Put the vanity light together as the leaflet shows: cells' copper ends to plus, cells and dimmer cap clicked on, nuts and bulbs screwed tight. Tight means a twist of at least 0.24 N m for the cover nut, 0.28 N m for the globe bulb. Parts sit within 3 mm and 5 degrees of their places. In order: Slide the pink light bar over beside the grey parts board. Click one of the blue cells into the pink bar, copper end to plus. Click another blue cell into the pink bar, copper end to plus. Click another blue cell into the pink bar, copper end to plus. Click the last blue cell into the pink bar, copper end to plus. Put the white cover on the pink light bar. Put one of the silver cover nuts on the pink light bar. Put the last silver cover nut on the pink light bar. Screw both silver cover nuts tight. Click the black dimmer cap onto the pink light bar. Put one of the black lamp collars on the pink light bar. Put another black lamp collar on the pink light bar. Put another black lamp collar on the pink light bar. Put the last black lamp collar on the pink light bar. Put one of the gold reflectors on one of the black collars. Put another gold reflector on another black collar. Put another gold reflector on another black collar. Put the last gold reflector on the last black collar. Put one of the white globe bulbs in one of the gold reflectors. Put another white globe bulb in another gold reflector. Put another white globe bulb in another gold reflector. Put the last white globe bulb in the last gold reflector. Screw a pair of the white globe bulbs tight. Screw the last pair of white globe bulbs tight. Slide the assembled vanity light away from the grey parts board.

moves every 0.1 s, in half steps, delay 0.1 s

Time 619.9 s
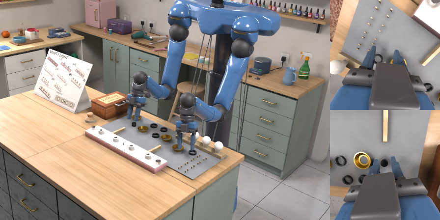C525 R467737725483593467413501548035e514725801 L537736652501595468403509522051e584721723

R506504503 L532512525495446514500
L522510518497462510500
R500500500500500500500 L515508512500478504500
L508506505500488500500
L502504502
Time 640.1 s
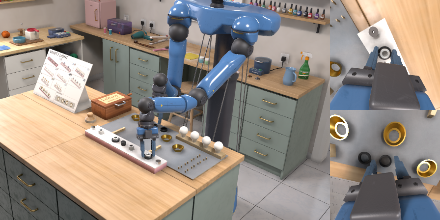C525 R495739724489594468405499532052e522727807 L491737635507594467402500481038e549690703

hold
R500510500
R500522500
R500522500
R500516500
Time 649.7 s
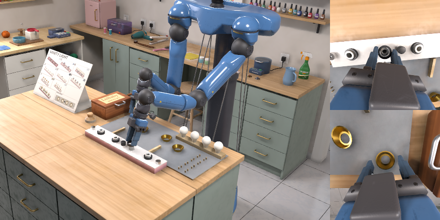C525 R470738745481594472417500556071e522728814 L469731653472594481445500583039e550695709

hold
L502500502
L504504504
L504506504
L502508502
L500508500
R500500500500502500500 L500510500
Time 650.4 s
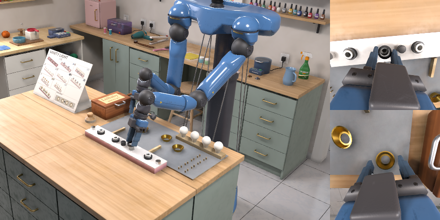C525 R470738745481594472417500556071e522728814 L470733654472594481445500583039e550696709

L500510500
L500510500
L500508500
L502508500
L502508500
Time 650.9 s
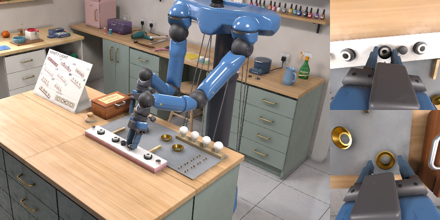C525 R470738745481594472417500556071e522728814 L469735654472594481445500583039e551697709

L500508500
L500508500
L500508502
L500508502
hold
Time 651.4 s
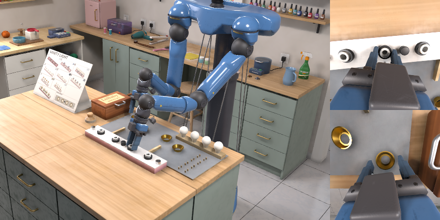C525 R470738745481594472417500556071e522728814 L469738654471594481445500583039e551697710

hold
hold
L500504500500500500510
hold
hold
hold
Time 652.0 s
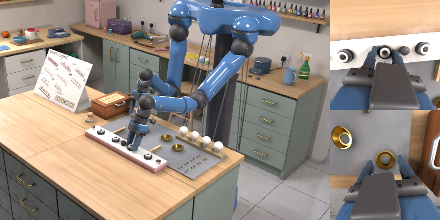C525 R470738745481594472417500556071e522728814 L470738654471594481445500583048e551697710

L506496505
L515486514
L533480530
L557486548
R502498502 L574494560500500500522
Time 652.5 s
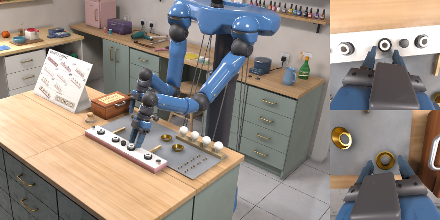C525 R470739745481594472417500556071e522728814 L477735660471594481445500584049e557705714

L580498565
L582502567
L582504567
L580506565
L578510564
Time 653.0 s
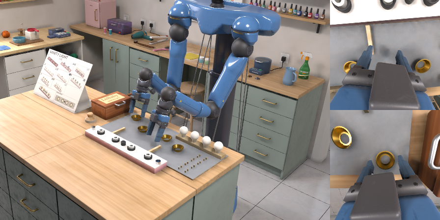C525 R470738745481594472417500556071e522728814 L499735678471594481445500584071e575719727

L570510558
L554510546
L535508530
L520508516
L509506507
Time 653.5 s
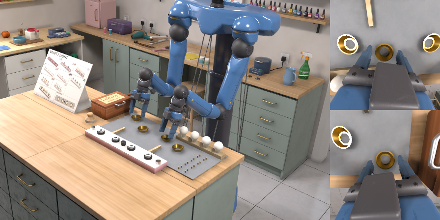C525 R470738745481594472417500556071e522728814 L512738689471594481445500584071e587725736

L504504502
L502502502
hold
hold
hold
L500510500
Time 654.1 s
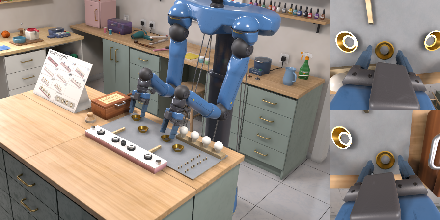C525 R470738745481594472417500556071e522728814 L512738689471594481445500584071e587725736

L502520500
L502520502
L500514500
L500506500
hold
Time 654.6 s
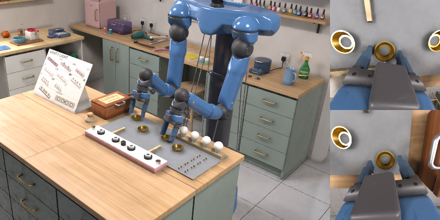C525 R470738745481594472417500556071e522728814 L512743689471594481445500584071e589725737

L500500500500500500481
hold
hold
hold
hold
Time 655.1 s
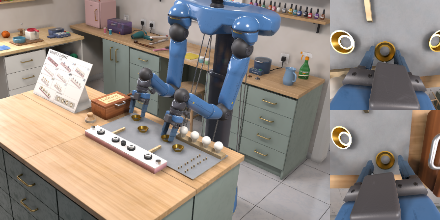C525 R470738745481594472417500556071e522728814 L512743689471594481445500584056e589725737

hold
L498496500500500500495
L489484491
L476472479
L454468461
L433468445
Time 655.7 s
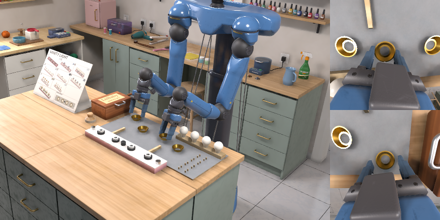C525 R470738745481594472417500556071e522728814 L507738685471594481445500584056e582723733

L424470436
L422472434
L422474434
L422476436
L420478435
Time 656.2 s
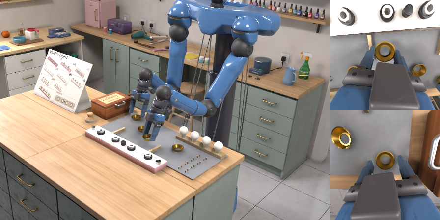C525 R470738745481594472417500556071e522728814 L485731667472594481445500584056e562710718

L422482436
L437490447
L456498461
L474504479
L489508493
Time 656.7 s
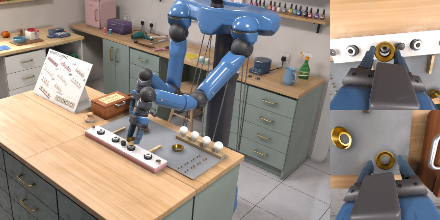C525 R470739745481594472417500556071e522728814 L470729654472594481445500583056e550695709

L498508500
L500504500
hold
hold
hold
L502500502
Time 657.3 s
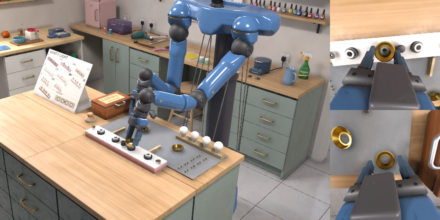C525 R470738745481594472417500556071e522728814 L470730654471594481445500584056e550696709

L502504502
L502508500
L502508500
L500510500
L500510500
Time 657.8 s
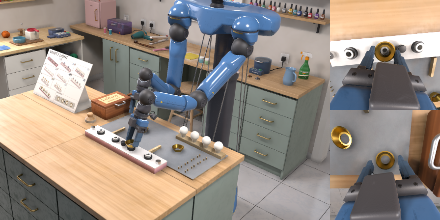C525 R470738745481594472417500556071e522728814 L470732654471594481445500584056e551696709

L500510502
L500510502
L502506500
L502502500
hold
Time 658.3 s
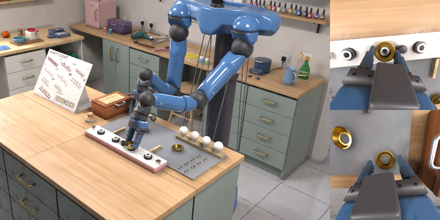C525 R470738745481594472417500556071e522728814 L470734654471594481445500584056e551697710

hold
R500510500
R500518500
R500518500
R500516500
hold
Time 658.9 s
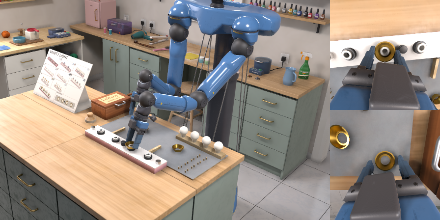C525 R470742745481594472417500556071e523728816 L470734654471594481445500583056e551697710

hold
hold
R500500500500500500481 L500502500500500500511
hold
hold
hold
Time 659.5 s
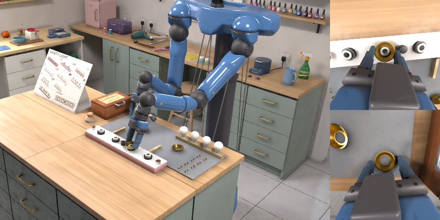C525 R470743745481594472417500556058e523728816 L470734654471594481445500583059e551697710

hold
hold
R497492494500500500494 L502490500
R488478481 L504472500
R472472461 L522464504500498500500
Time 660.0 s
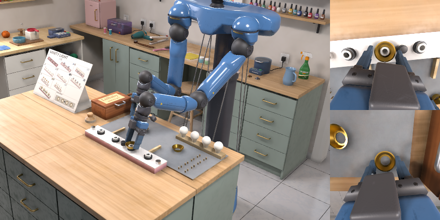C525 R469741744481594472417500556057e521728813 L470733654471594481445500583067e551697709

R452472439 L551472511502492498500
R442472424 L577488516502488498504
R438474417 L591500515500488500500
R438476417 L597510518500488500500
R438478419 L598514520500486500500
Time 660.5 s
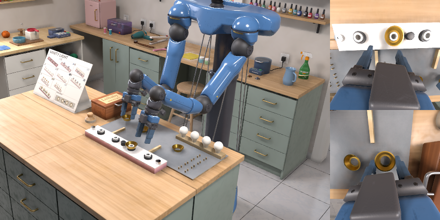C525 R455734725481594472417500556057e505721792 L488728657473594479438500579068e563709714

R436480417 L598516520500486498500
R436480417 L596520520500486498500
R436482417 L595524518500486500500
R436486417 L593526518500488500500
R442490424 L579524516500490498500
